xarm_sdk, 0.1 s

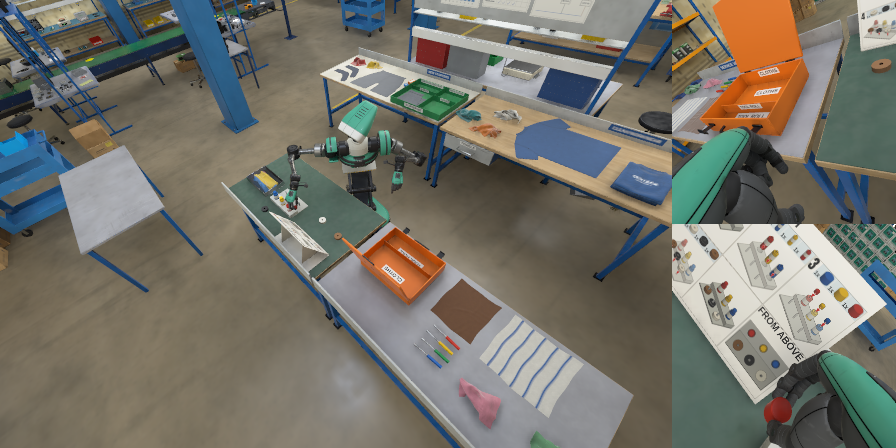R 465 -524 144, 1 0 -100, 86 -52 0, 19, tips 15 29 124, 24 64 125, 6 63 125, -10 43 56, -22 42 51. L 450 203 183, 6 -19 -98, -98 19 -9, 23, tips 15 -21 124, 15 -73 125, 6 -43 74, -10 -40 66, -21 -39 60. Base. Camera 1903 -119 1656, -63 -6 -78, 5 99 -12
right.set_servo_cartesian([465.2, -524.1, 143.6, 179.8, -0.2, 58.9])
right.set_gripper_position(170)
right.move_thumb(15.2, 29.3, 123.8)
right.move_index(24.2, 64.0, 125.2)
right.move_middle(5.8, 63.1, 124.6)
right.move_ring(-10.5, 43.1, 55.7)
right.move_little(-21.9, 41.6, 50.6)
left.set_servo_cartesian([450.1, 203.1, 182.6, -174.6, -10.0, -101.8])
left.set_gripper_position(200)
left.move_thumb(14.8, -20.5, 124.3)
left.move_index(15.3, -72.9, 125.4)
left.move_middle(6.3, -43.4, 74.1)
left.move_ring(-9.5, -40.0, 66.2)
left.move_little(-21.3, -39.3, 59.9)
base.move(0.0, 0.0, 0.0)

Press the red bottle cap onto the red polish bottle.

right.set_servo_cartesian([447.7, -540.6, 143.2, 179.9, 0.3, 56.4])
right.set_gripper_position(37)
right.move_thumb(17.1, 46.5, 118.7)
right.move_index(22.5, 53.7, 121.9)
right.move_middle(5.6, 56.7, 122.2)
right.move_ring(-10.7, 43.2, 55.6)
right.move_little(-21.5, 41.6, 50.5)
left.set_servo_cartesian([450.0, 203.2, 182.6, -174.6, -10.0, -101.7])
left.set_gripper_position(198)
left.move_thumb(15.0, -20.4, 124.3)
left.move_index(15.2, -73.0, 125.4)
left.move_middle(6.3, -43.4, 74.2)
left.move_ring(-9.6, -40.2, 65.5)
left.move_little(-21.1, -39.2, 59.3)
base.move(0.0, 0.1, 0.0)
